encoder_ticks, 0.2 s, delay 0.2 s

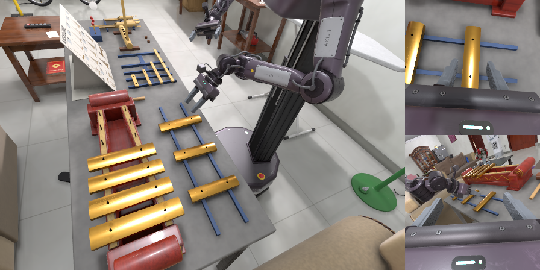R joints -27 67 -24 111 -10 44 -133, 334 -145 951, 34 94 -7, 88 -34 -33, 110. L joints -5 31 -58 106 58 -58 -152, 403 167 807, 59 21 -78, 34 -94 0, 51. Torso joints 811. Base. Camera 485 819 1345, -15 -66 -73, -99 10 11
1742,2808,1779,3308,1933,2544,534,110,1996,2395,1392,3257,2703,1391,316,51,811,0,0,2048

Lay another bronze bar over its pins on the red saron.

1742,2808,1779,3308,1932,2544,534,110,1997,2386,1403,3233,2680,1398,335,62,811,0,0,2048
